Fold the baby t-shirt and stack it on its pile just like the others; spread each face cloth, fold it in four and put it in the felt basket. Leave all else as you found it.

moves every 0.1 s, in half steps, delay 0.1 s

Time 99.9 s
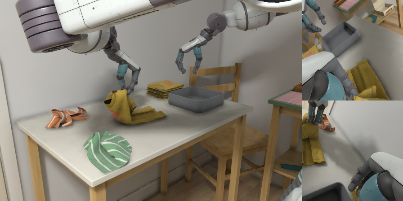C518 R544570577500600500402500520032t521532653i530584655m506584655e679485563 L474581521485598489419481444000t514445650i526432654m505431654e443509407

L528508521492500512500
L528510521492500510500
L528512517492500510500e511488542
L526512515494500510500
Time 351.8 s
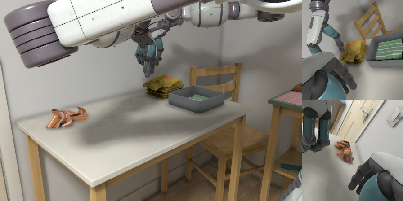C518 R497560571500600500405500470039t521529653i530588655m506588655e633498575 L495560521500600500487500401039t521472653i530412655m505412655e442515392

hold
L502500500
hold
hold
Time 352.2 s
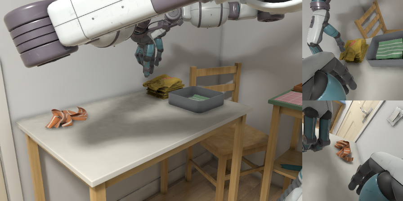C518 R497560571500600500405500470039t521529653i530588655m506588655e633498575 L495560521500600500488500401039t521472653i530412655m505412655e442515392

R498500500 L496502496
R494502498 L490502492500498500500
R490504496 L480500484500496500500
R486504494 L472500479500494500500
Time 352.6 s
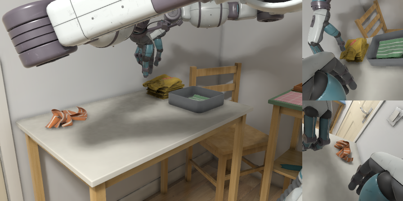C518 R496561571500600500405500470039t521529653i530588655m506588655e632499575 L493560520500600500489500401039t521472653i530412655m505412655e442515390

R480506492500498500500 L463502471500492500500
R476508490 L457504467500490500500
R474510490 L449504463500488502500e493488448
R470510489500498502500 L447502461500488502500
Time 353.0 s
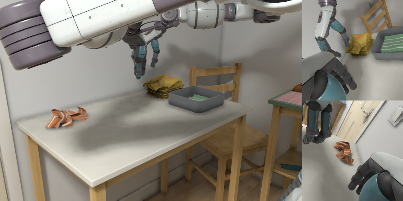C518 R491563569500600499405500469039t521529653i530588655m506588655e628500575 L484561513500600500496500400039t521472653i530412655m505412655e441513380

R466510487 L443502459500488500500
R466512487500498500500 L441506457500486500500
R462512487 L439504457500486500500
R460514487502498500500e458504499 L441504459500486500500
